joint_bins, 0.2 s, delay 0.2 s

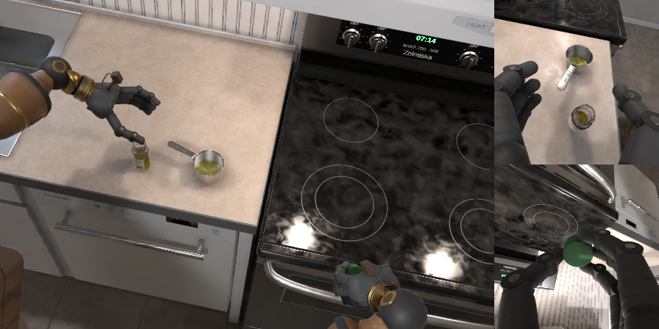R joints 44 -11 75 23 -98 -156, 712 -21 230, 26 54 -80, -96 22 -16, 32, tips 0 -23 144, 23 11 146, 0 26 145, -23 10 146. L joints 6 62 61 122 -70 9, 554 579 160, 60 -61 -51, -67 -74 9, 92, tips 0 56 145, 23 -54 147, 0 -53 146, -23 -54 147. Torso joints 907. Camera 231 -220 1306, 34 42 -84, 83 -55 7

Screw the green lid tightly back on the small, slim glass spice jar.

128 128 128 128 128 128 35 128 128 128 128 128 128 128 128 128 128 128 128 120 118 105 151 117 90 187 128 128 128 128 128 128 128 128 128 128 128 128 128
